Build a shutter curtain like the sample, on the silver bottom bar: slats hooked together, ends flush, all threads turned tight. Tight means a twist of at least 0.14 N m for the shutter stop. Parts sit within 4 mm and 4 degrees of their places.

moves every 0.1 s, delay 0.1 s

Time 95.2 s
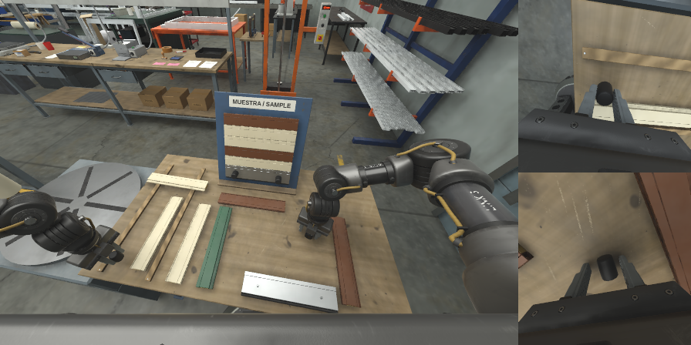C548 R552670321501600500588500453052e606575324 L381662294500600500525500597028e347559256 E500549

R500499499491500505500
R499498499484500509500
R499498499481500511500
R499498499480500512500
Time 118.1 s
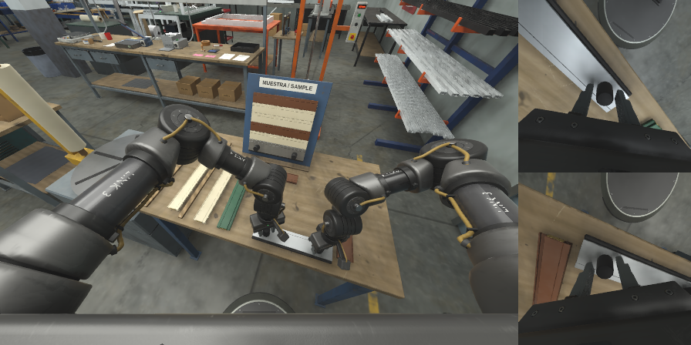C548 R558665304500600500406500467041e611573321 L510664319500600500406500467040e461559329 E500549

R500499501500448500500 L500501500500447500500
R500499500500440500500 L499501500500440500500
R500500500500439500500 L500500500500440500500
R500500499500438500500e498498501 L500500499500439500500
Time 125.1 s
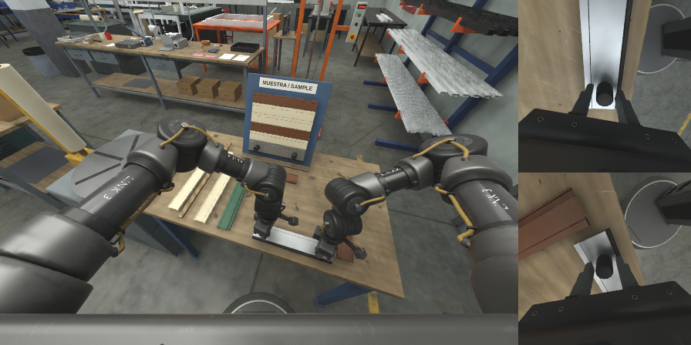C548 R558665304500600500462500407041e610571322 L510665319500600500462500407040e458566329 E500549

R500499500500439500500 L500500500500439500500e495512499
R500500500500439500500 L500500500500439500500e498503500
R500500500500439500500 L500500500500439500500e501500500
R500500500500438500500 L500500499500439500500e502498500
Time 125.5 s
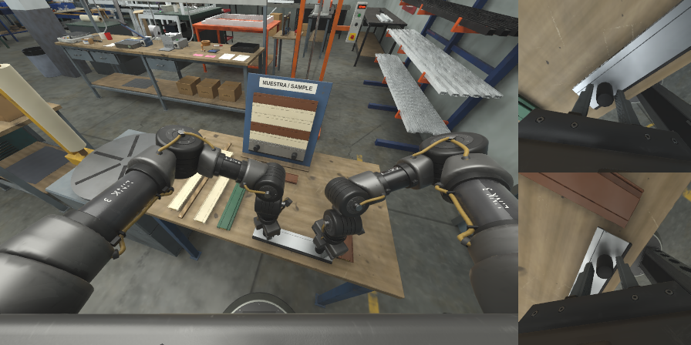C548 R558665304500600500547500412041e610570323 L510665319500600500547499412040e456571328 E500549

R500499500500438500500 L500500499500439500500
R500500500500440500500 L500499500500439500500e501499500
R500500500500440500500 L499500500500439500500
R500500500500439500500e499498501 L500500500500439500500e502495501
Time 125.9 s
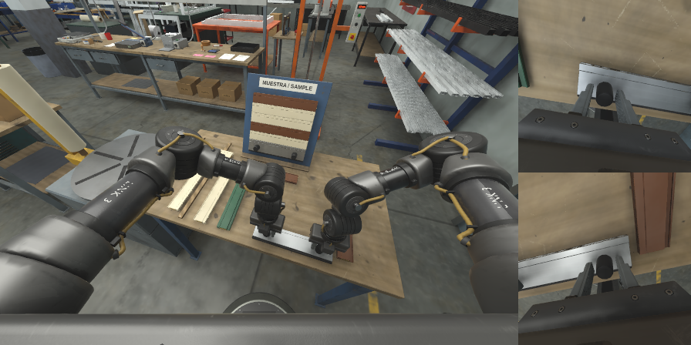C548 R558665304500600499595500469041e609570323 L510665319501600500595499469040e456571328 E500549

R500500499500439500500 L500500499500439500500
R500500500500438500500 L500499500500439500500e503496500
R500500500500439500500 L500500499499439500500
R499499500500439501500e500498500 L500500500499439500500e501498500
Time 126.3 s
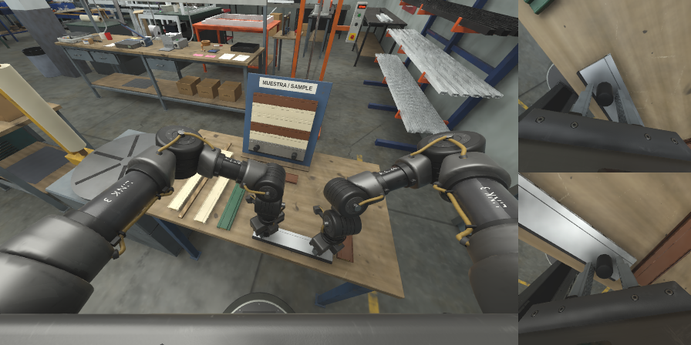C548 R558665304501600500579500562041e609569323 L510665318500600500579499562040e456571328 E500549

R499500500500439500500 L500501500500439500500e501500500
R500500500500439500500 L500499501500439500500e503497500
R501500500500440500500 L500500499500439500500e500500500
R500500500499439500500 L499500500500439500500e501499500
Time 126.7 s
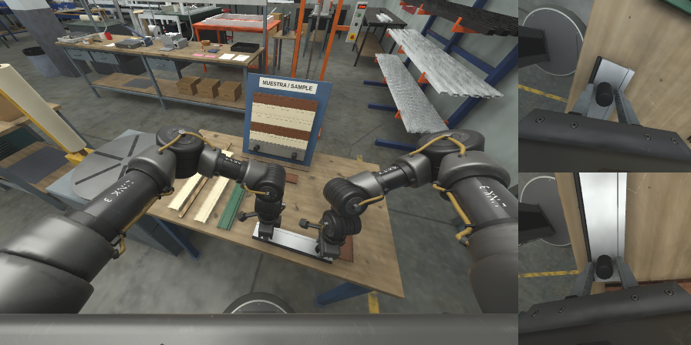C548 R558665304501600500514500599041e608569324 L510665319500600500514500599040e456571328 E500549

R500500500499439500500 L500500499499440500500e500501500
R500500500500450500460 L500499500499450500460
R500500499500473500500 L500500500500472500500
hold
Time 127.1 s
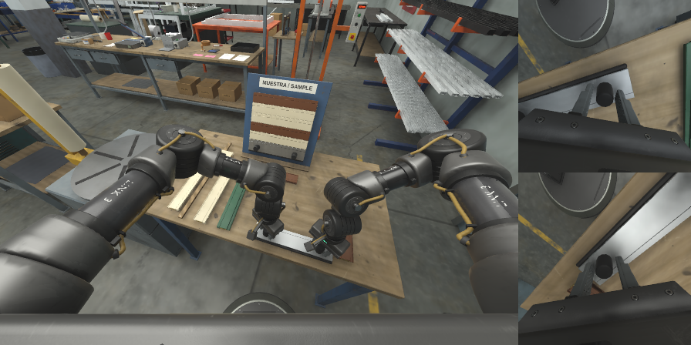C548 R558665304500600500429500570039e609568324 L510665319500600500429500571038e456571328 E500549

R500499500500499500500
R500499500500511500500 L500500500500511500500
R500500500500534500500 L500500500500534500500
R500500500500553500500 L500500500500553500500e507486501
